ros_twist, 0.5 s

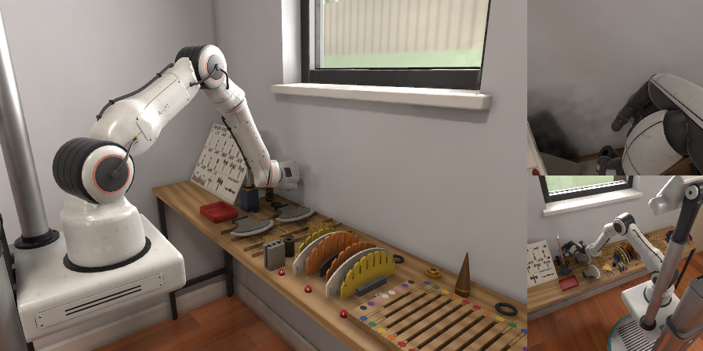R 752 405 121, 15 89 -42, 99 -17 0, 27, tips 21 32 176, 21 100 178, 9 62 105, -14 57 94, -31 55 85. Base. Camera -50 -785 555, 51 81 -29, 84 -55 -4

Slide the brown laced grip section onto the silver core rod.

twist: {linear: {x: 0.010, y: 0.055, z: -0.039}, angular: {x: 0.00, y: 0.00, z: 0.00}}
gripper: {position: 0.028}
thumb: {thumb_x: 0.000, thumb_y: 0.000, thumb_z: 0.000}
index: {index_x: 0.000, index_y: 0.000, index_z: 0.000}
middle: {middle_x: 0.000, middle_y: 0.000, middle_z: 0.000}
ring: {ring_x: 0.000, ring_y: 0.000, ring_z: 0.000}
little: {little_x: 0.000, little_y: 0.000, little_z: 0.000}
cmd_vel: {linear: {x: 0.000, y: 0.000}, angular: {z: 0.000}}
